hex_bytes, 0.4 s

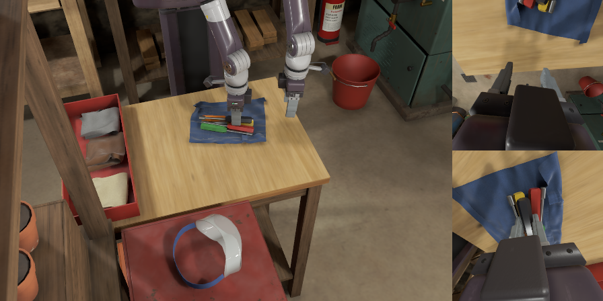R 5 1034 1089, -1 100 1, -10 1 -99, 22. L 170 978 1080, -6 100 -2, 1 2 100, 60. Base. Camera 1874, -2 74 68, 100 3 0

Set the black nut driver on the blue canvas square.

8068067F2800800800FFF8008008008008008005BC800800800
